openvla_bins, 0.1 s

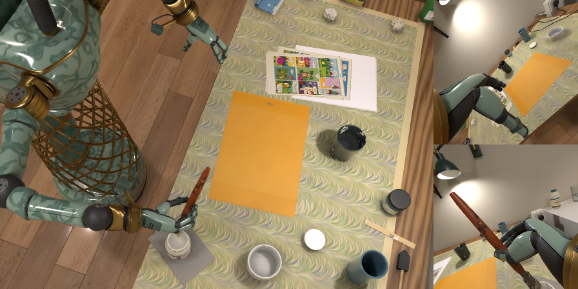R -62 137 990, 65 -38 65, 70 63 -33, 13, tips 14 25 105, 18 51 105, 4 50 105. L -34 -235 1138, -6 43 90, -95 -31 8, 81, tips 13 10 103, 18 -89 104, 3 -89 105. Camera 1970, 6 -43 -90

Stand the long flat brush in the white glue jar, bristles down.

127 132 125 131 130 128 0 128 128 128 128 128 128 128 128 128 128 128 128 128 128 128 255 128 128 128 128 128 128 128 128 128
